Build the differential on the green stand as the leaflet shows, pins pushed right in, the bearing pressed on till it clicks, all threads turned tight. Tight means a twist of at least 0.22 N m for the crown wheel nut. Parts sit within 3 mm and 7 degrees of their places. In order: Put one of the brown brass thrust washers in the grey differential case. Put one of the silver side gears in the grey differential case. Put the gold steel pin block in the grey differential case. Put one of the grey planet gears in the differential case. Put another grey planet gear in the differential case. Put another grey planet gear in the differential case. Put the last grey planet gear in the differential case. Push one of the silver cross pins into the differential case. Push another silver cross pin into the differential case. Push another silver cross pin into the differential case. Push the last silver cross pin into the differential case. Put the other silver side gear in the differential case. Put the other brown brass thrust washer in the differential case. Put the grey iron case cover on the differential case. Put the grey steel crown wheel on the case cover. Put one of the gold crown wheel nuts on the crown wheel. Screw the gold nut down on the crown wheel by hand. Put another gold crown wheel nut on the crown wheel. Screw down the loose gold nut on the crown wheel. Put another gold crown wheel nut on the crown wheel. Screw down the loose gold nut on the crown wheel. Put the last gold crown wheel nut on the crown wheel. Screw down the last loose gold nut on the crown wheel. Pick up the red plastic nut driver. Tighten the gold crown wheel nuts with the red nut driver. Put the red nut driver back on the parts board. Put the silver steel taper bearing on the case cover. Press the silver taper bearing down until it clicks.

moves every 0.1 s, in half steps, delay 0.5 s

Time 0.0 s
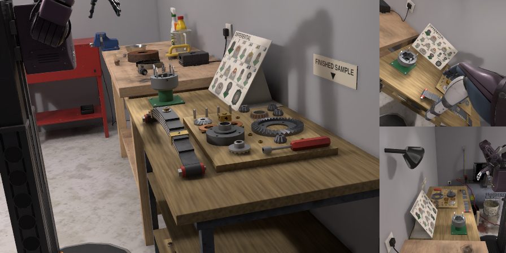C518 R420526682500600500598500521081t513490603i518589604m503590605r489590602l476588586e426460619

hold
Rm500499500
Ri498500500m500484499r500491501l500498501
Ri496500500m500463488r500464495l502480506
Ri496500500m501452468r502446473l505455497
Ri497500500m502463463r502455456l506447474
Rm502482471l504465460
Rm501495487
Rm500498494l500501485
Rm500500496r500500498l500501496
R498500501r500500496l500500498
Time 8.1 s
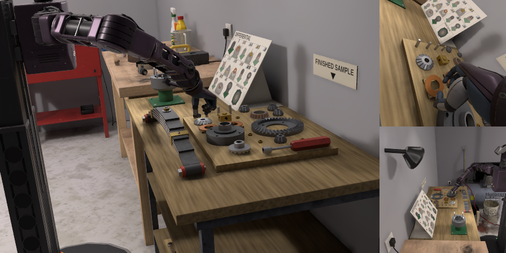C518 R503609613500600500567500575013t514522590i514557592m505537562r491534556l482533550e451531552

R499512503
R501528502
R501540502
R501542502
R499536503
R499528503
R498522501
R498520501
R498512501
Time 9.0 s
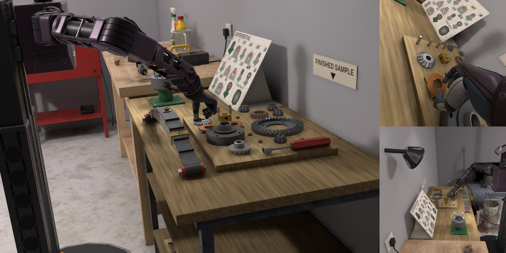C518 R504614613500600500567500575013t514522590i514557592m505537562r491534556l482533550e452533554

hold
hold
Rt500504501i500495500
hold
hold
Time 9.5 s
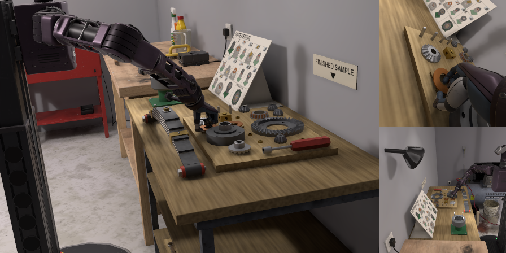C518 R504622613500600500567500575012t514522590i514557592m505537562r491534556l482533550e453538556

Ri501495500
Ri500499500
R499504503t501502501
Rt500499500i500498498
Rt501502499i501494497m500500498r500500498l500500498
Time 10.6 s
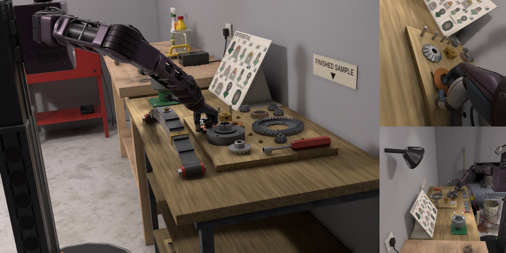C518 R504622613500600500567500575005t514526589i515551591m505537561r492534555l482533549e453538556

R495454513498496501500t501504498i501497498r500500498
R492448526496494502500t501503498i501498499m500500498r500500498l500500498e506466504
R490442540493490503500t501504498i501497499m500501498r500501498l500501498
R487430557491484504500i501496498
R485422571489482505500t500505498i500495497r500501498
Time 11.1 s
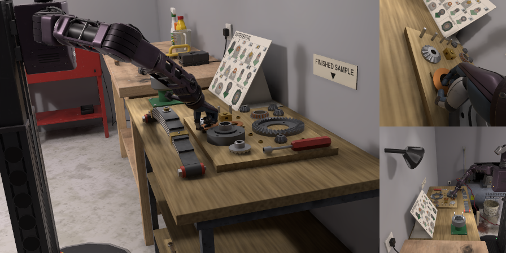C518 R504618613500600499566501575004t514526590i515549591m505537557r492534552l482533547e453535555

R485418574487480506500t501506497i501494496m500500499l500501499
R485418574486480507500t501507497i501493496r500501499
R485422570487480506500r500501499
R486430562489484505500t501509496i501492496e519454549
R489448547493488503500
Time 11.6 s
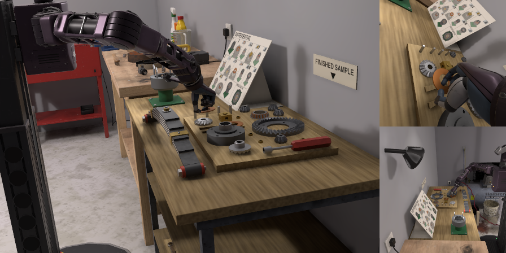C518 R502604622498600494559506581005t514526590i516549592m505538554r492535549l482534544e456526559

R491464533495492503500
R494482516
hold
hold
hold
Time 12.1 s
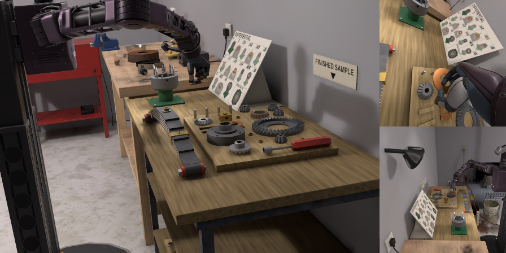C518 R499584639495598482545518588004t514526590i515549591m505537553r492536547l482535543e462515572

hold
hold
B500502504
B501506516
B502512532
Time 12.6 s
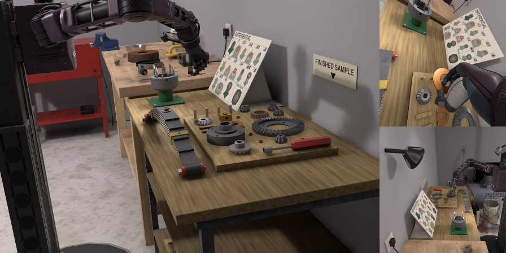C518 R498581642494598481542520588004t514527590i515549591m505537553r492536547l482535543e462514573

B504519549
B504524561
B504527569
R496498502499498498500 B504528572
B504527569
B504525563
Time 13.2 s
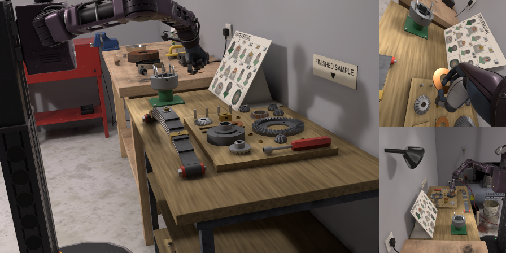C518 R497581656496598481535520592004t514527590i515549591m505537553r492536547l482535543e467514586

B503520551
B502514535
B501507518
hold
hold
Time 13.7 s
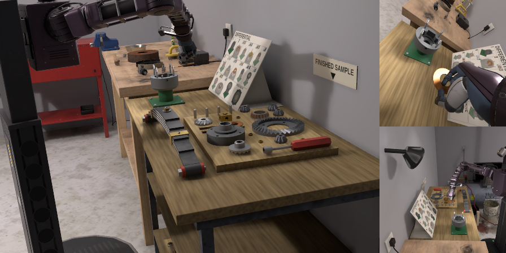C518 R487581702501598480511520597004t514527590i515549591m505537553r492536547l482535543e475514625

hold
hold
hold
hold
hold
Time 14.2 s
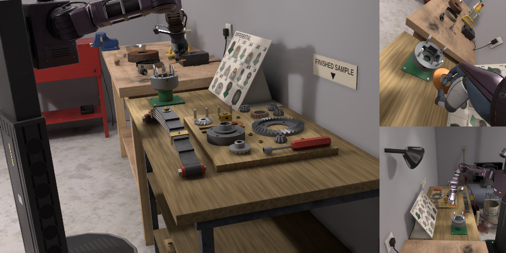C518 R483581713503598480504520598004t514527590i515549591m505537553r492536547l482535543e476514636

R495482503498498501500
R490466511496496500500
R474460534491490500500
R461466557487482502500
R446480577483476502500
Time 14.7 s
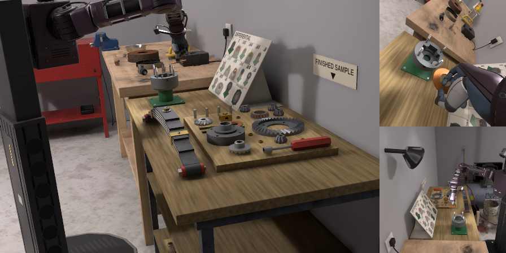C518 R483581714503598480504520598004t514527590i515549591m505537553r492536547l482535543e476514636

R443496585480474501500e479496612
R447514579482474500500e474506608
R456530561487480500500e476518585
R469536537493488499500
R484530519497494499500
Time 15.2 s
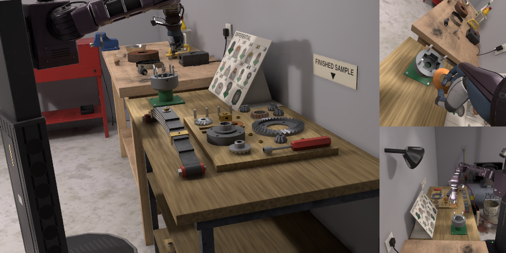C518 R476574723504596472493529596004t514527590i515549591m505537553r492536547l482535543e474511649

R492518506i501493498
R496506502t501506497i501496499
R498500501500500500500t501505498i501497499
R498498501t501504498i501496498m500500501r500500501l500499501
hold
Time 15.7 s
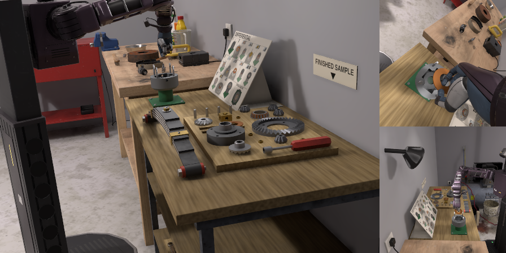C518 R467580737510592462479539590004t514527590i515549591m505537553r492536547l482535543e469514669

hold
hold
R497498499
hold
R497498499
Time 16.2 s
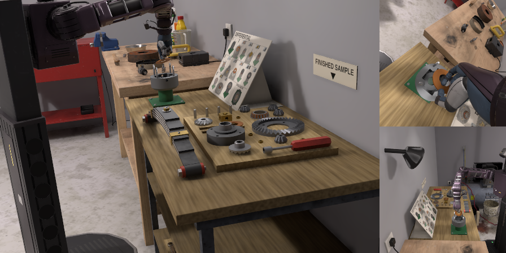C518 R467581737509592462478539590004t514527590i515550593m505537554r492536548l481535544e469515669

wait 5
R497516499495502504500
R497532499494504510500
R496548502491506513500
R496554502488508512500
R496548500491506509500
R497536499495502504500
